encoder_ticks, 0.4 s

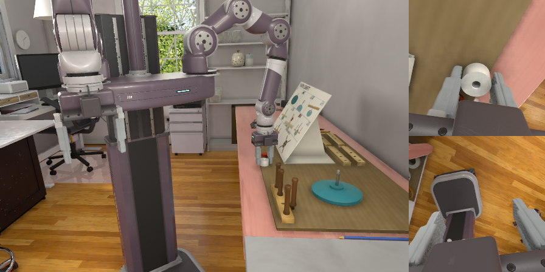R joints 9 17 20 125 0 18 -8, 343 -230 284, 0 0 -100, 0 -100 0, 94. L joints 73 54 49 90 0 -13 -95, 134 429 28, 0 0 -100, -38 -92 0, 40. Torso joints 825. Base. Camera 910 -303 472, -82 48 -30, 51 86 -4
2145,2243,2278,3471,2047,2248,1952,94,2880,2659,2602,3076,2044,1902,964,40,825,0,0,2048

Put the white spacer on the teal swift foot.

2145,2243,2278,3471,2047,2248,1951,94,2879,2649,2603,3085,2045,1903,964,29,825,0,0,2048
